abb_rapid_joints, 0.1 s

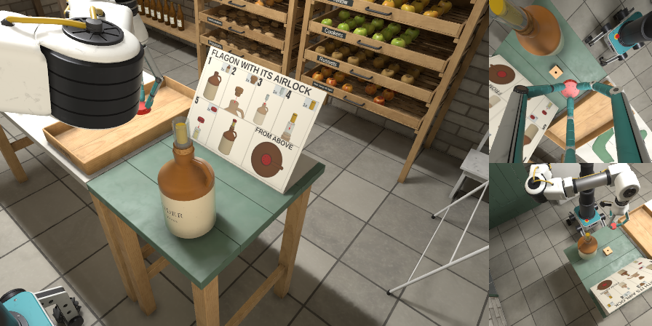R joints 72 40 -77 113 77 -96 -41, 537 -126 274, 1 0 -100, -37 93 0, 27, tips 0 -19 197, 17 11 198, -18 10 199. Torso joints 497. Base. Camera 183 -788 716, 56 51 -66, 69 -72 3
MoveAbsJ [72.0,39.8,-77.2,112.8,76.9,-96.1,-40.8], vmax, fine, tool0;
g_MoveTo 27.4;
Set_thumb [0.0,-18.9,197.4];
Set_index [17.1,11.0,198.2];
Set_middle [-18.4,10.3,198.5];
Set_torso [496.6];
Set_base [0.0,0.0,0.0];

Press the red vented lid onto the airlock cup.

MoveAbsJ [77.1,41.4,-73.0,114.1,84.1,-101.6,-41.0], vmax, fine, tool0;
g_MoveTo 12.2;
Set_thumb [0.0,3.0,189.5];
Set_index [-10.9,-6.0,185.2];
Set_middle [11.8,-6.8,184.4];
